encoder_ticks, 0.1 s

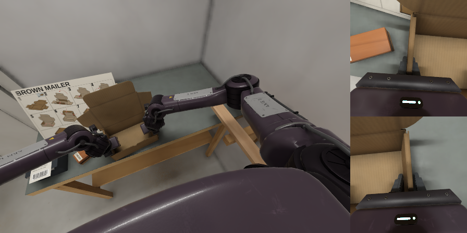R joints 71 24 -100 90 -54 -37 138, 523 -33 25, 41 7 -91, 16 -99 -1, 30. L joints 69 47 -101 104 -54 -42 147, 490 190 20, 41 7 -91, 16 -99 -1, 9. Torso joints 749. Base. Head -20 54. Camera 123 -24 670, 55 -20 -81, -34 -94 0
2856,2316,908,3070,1429,1628,3616,30,2834,2579,904,3232,1433,1573,3717,9,749,0,0,2048,1819,2666

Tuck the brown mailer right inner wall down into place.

2858,2320,911,3072,1424,1628,3618,11,2828,2576,895,3228,1450,1561,3708,8,749,0,0,2048,1819,2666
